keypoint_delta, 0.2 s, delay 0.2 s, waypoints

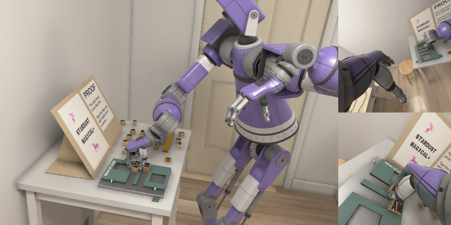R -75 710 1078, 0 100 0, -98 0 18, 10, tips 15 29 124, 15 63 125, 7 45 63, -10 43 56. L 258 384 863, 0 100 0, 98 0 20, 96, tips 15 12 123, 21 -106 124, 4 -106 125, -13 -107 122. Base. Camera 747, 3 40 91, 100 -8 0

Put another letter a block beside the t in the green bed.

R500500500505500500495500500t500498500i500502500m500500500r500500500 L500501501502499500502500499i500500500m500500500 B500500500
